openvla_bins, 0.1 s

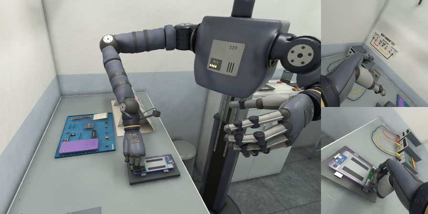R -82 221 720, -5 89 45, 28 44 -85, 0, tips 17 39 105, 19 51 107, 7 45 63, -10 43 56, -22 42 51. L 140 18 364, -90 9 43, 37 -39 84, 96, tips 15 12 123, 21 -106 124, 4 -106 125, -13 -107 122, -28 -104 102. Base. Camera 555, 5 -89 -45

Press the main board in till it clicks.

129 128 128 128 128 128 0 128 128 128 128 128 128 128 128 128 128 128 128 128 128 128 128 128 128 128 128 128 255 128 128 128 128 128 128 128 128 128 128 128 128 128 128 128 128 128 128
